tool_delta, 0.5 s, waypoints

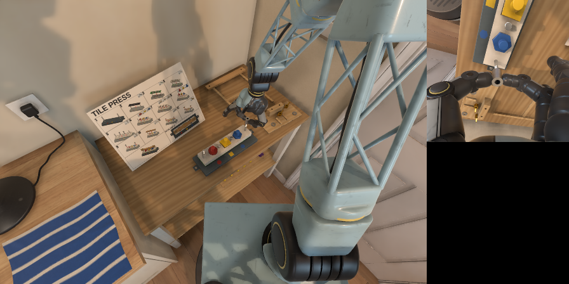R 145 720 547, -4 100 4, -78 -6 62, 12, tips 0 -20 158, 30 94 176, 0 15 159, -30 97 176. Base. Head 1 59. Camera 1647, 0 85 52, 100 0 0

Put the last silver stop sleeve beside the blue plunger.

R499498523500500500488t500506498i500500500m500491496 B500500500 E500501
